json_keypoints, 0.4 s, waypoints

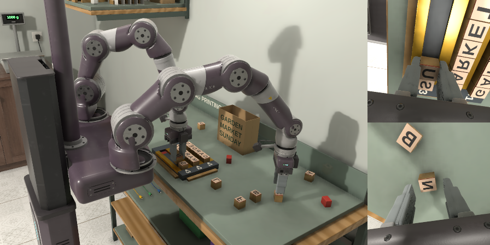R 531 -321 877, 0 0 -100, 62 78 0, 47. L 337 26 875, -1 1 -100, 100 0 -1, 29. Base. Camera -261 -966 1526, 49 78 -40, 85 -53 2
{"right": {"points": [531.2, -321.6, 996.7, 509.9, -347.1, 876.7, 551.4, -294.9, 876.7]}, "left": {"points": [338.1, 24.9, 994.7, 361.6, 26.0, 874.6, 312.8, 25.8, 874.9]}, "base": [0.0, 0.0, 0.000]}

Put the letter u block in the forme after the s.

{"right": {"points": [534.4, -325.7, 982.8, 513.3, -349.5, 862.8, 553.8, -300.2, 862.9]}, "left": {"points": [338.0, 18.3, 986.0, 357.4, 19.5, 866.0, 318.5, 19.7, 866.0]}}
